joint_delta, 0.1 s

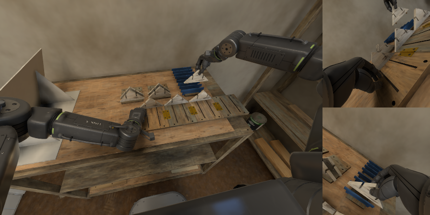R joints 110 58 -115 89 88 -46 37, 616 -306 168, 0 18 -98, 100 0 0, 6, tips 13 30 104, 20 49 105, 5 49 105, -8 36 48, -18 35 43. L joints 86 26 -120 122 3 -76 110, 483 4 37, 41 -11 -91, -87 24 -42, 6, tips 12 -30 104, 20 -49 105, 6 -49 105, -8 -34 55, -18 -33 50. Torso joints 720. Base. Head -11 50. Camera 128 -16 526, 63 -12 -77, -19 -98 0

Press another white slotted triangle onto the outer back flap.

R498589517492548483375494t501512496i499494498m500494497r500499500l500500500 L496499497494497502501512t499512502i500500500m500500500l500501500 B500500500
